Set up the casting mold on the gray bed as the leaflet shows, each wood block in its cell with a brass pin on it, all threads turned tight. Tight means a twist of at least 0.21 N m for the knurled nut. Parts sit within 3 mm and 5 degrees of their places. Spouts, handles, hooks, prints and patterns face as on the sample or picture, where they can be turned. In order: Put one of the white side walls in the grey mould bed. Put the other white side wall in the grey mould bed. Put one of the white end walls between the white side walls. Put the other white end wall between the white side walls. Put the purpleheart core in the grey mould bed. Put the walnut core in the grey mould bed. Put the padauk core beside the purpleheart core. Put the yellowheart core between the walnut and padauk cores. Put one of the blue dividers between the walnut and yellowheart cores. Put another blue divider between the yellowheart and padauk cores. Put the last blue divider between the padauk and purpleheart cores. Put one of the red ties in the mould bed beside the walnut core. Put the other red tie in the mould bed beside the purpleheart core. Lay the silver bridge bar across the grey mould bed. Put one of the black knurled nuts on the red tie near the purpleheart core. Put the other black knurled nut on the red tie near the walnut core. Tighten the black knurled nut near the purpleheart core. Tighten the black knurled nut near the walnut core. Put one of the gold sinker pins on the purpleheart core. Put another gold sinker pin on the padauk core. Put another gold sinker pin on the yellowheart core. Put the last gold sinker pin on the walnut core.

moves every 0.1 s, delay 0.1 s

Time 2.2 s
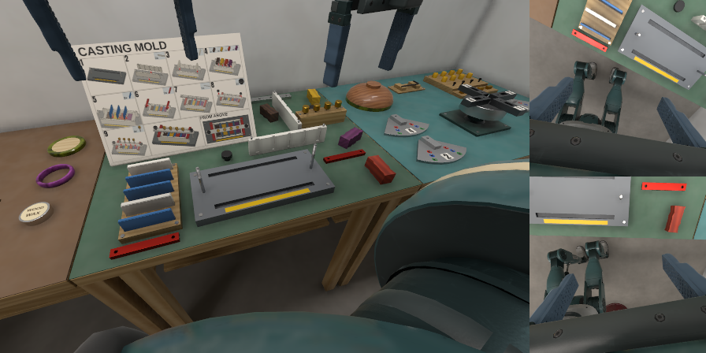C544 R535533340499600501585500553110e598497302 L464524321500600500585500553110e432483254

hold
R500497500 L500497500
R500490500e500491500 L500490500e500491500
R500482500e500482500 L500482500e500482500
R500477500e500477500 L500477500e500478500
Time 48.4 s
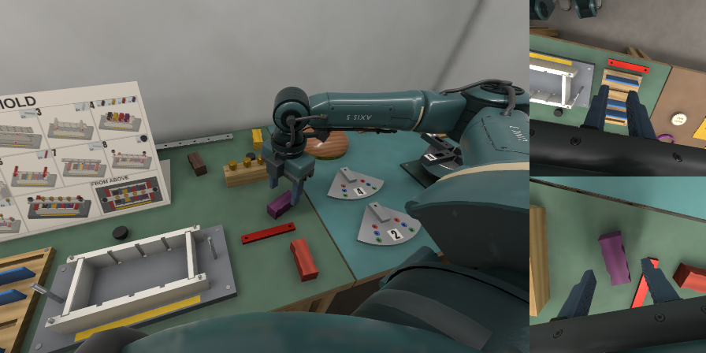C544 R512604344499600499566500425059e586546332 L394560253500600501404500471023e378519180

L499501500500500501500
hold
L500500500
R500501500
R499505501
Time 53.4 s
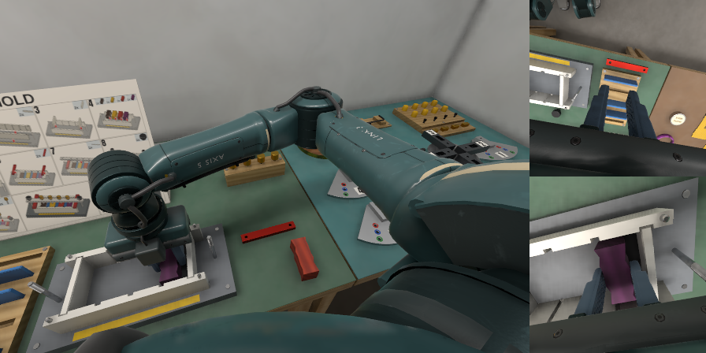C544 R456606302500600500596500529032e521551338 L394559252499600500404500471023e378519180

R500502500500500500510
R500500500500500500504
hold
hold
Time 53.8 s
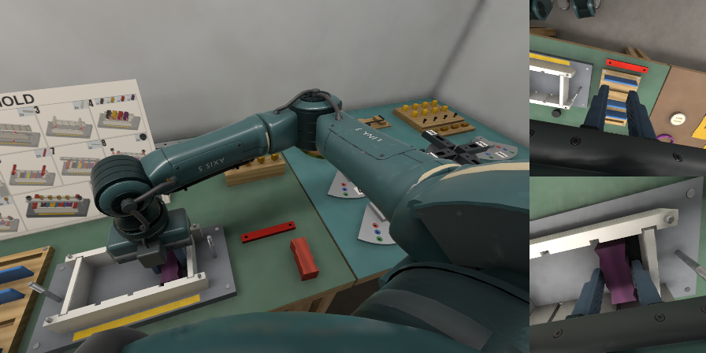C544 R455607302500600500596500529036e521552338 L394559252499600501404500471023e378519180

R501499500
R500493500
R500486500
R499483500
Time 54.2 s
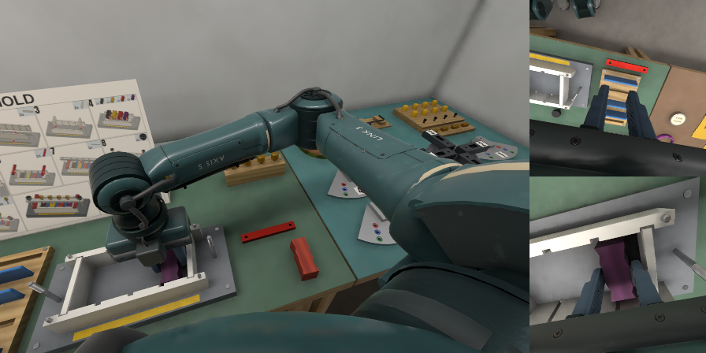C544 R456605302500600500596500529036e521551338 L394559252499600500404500471023e378519180

R497484500
R490488497
R481493494
R473498491
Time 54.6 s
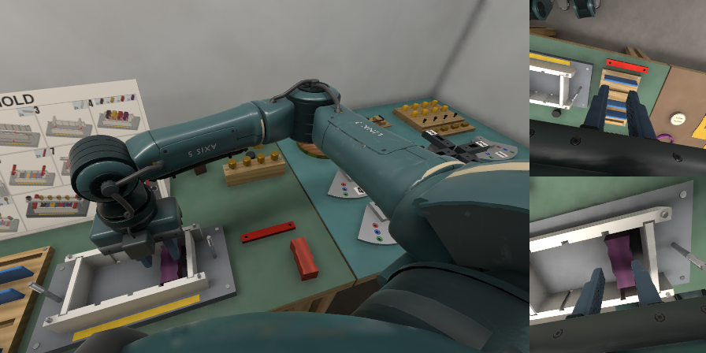C544 R454600301500600500596500529036e519548338 L394559252499600500404499471023e378519180

R472504491
R481511494
R491517497
R499519500
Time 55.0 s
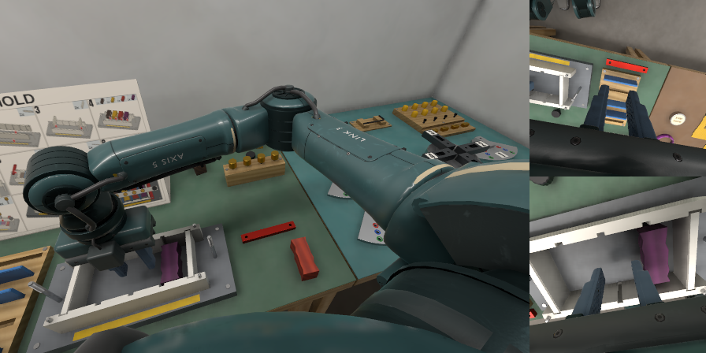C544 R443602298500600500596500529036e509548334 L394559252499600500404499471023e378519180

R503518501
R507511502
R510504503
R511501503
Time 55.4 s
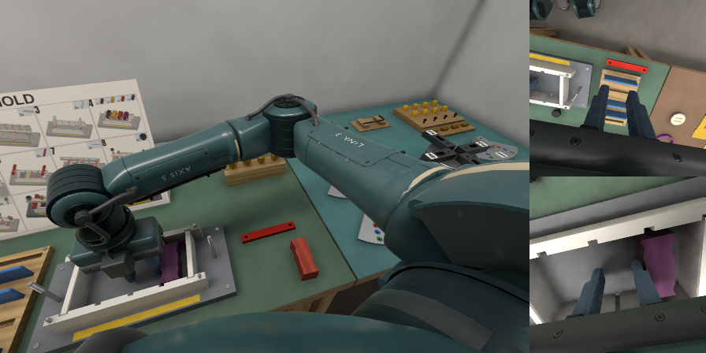C544 R445608299500600500596500529036e510552334 L394559252499600500404500471023e378519180

R510500503
hold
hold
R497497499
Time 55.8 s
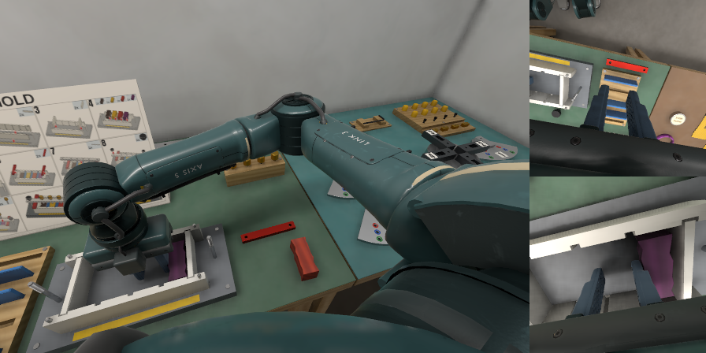C544 R448608299500600500596501529036e514552335 L394559252499600500404500471023e378519180

R495495498
R496496499
hold
hold
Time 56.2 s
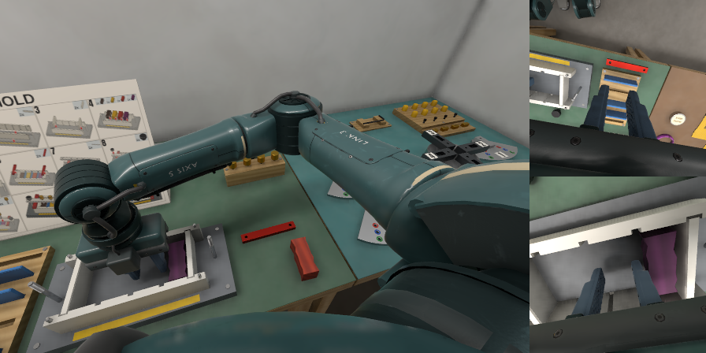C544 R446607299500600500596500529036e512551335 L394559252499600501404500471023e378519180

hold
R500493500
R500485501
R500474504501500500500
R501466510501499500500
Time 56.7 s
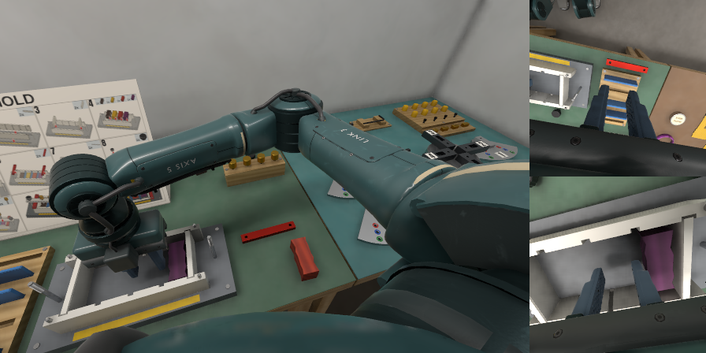C544 R446604299500600500596500529036e512550335 L394559252499600500404500471023e378519180

R501469525502498501500
R501478540504497502524
R502486552505496502500
R502490560505496503500
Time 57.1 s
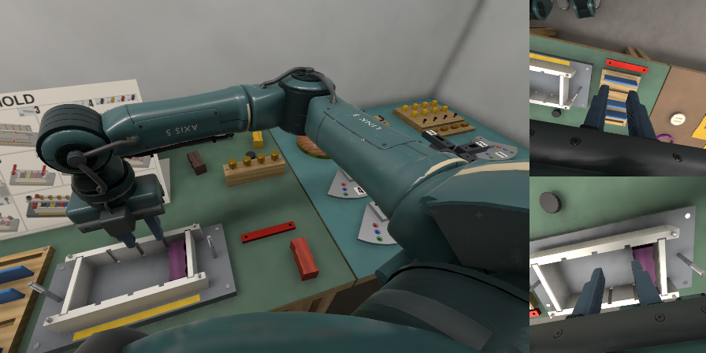C544 R447592307498600502595501531036e516543337 L394559252499600501404500471023e378519180

R502493561506496503500
R501494562507495503500
R501494561506495502500
R502493562506495502500
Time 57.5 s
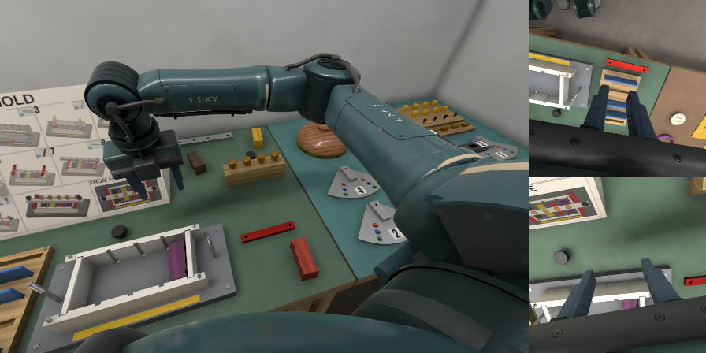C544 R448588335493599511592502538060e525540340 L394559252499600501404500471023e378519180

R502493561506495502500
R502493561507496502500
R501494559507496502500
R501497556506496502500
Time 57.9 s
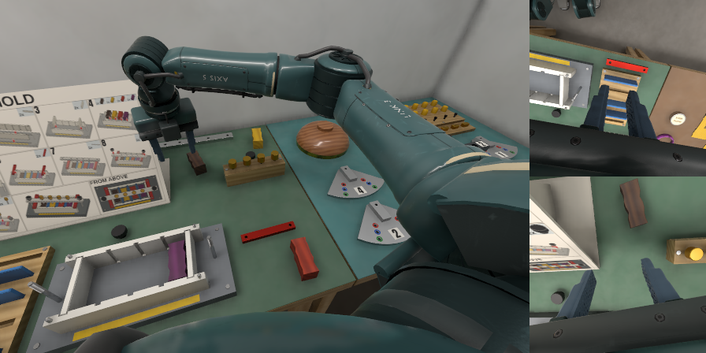C544 R449585362489597519590501544060e528538341 L394559252499600501404499471023e378519180

R501509544505496502500
R500522531504497502500
R499535516
R499540505
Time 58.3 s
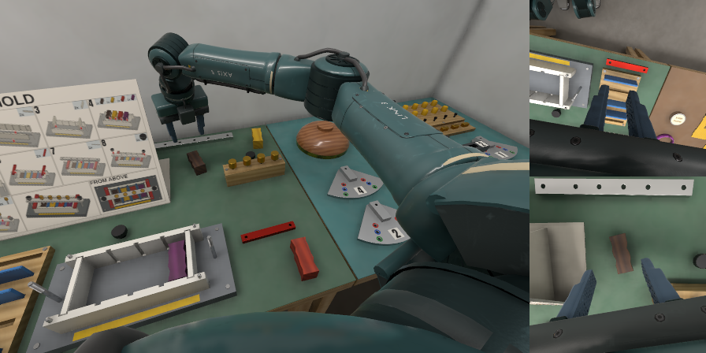C544 R450588382485596526587500549060e527540341 L394559252499600501404499471023e378519180

R500532500
R500520500
R500509500
hold
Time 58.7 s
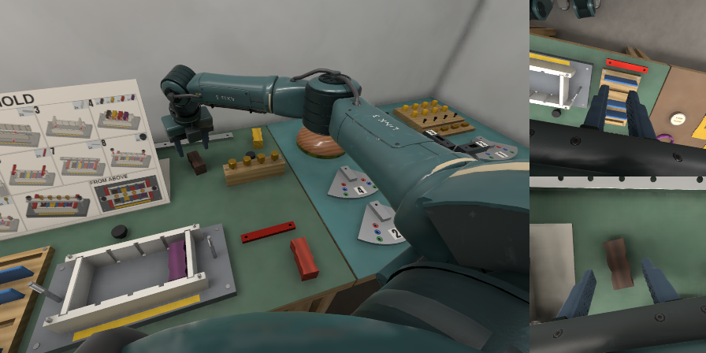C544 R450600383485595526587500549060e527546341 L394559252499600500404500471023e378519180

hold
hold
R499505500
R499510501
R499516501
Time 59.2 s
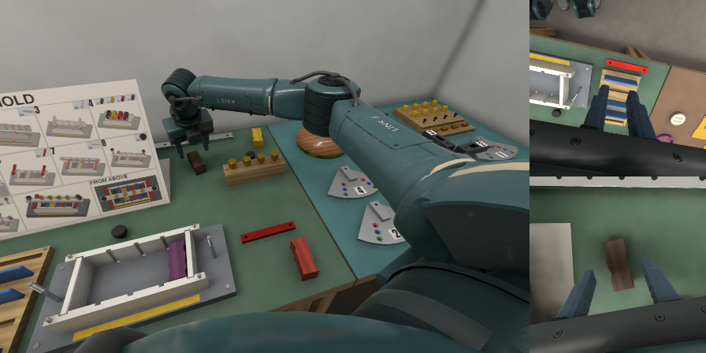C544 R450603384485595527587500549060e527547341 L394559252499600501404500471023e378519180

R499520501501499500500
R499518501
R500513500
R500506500
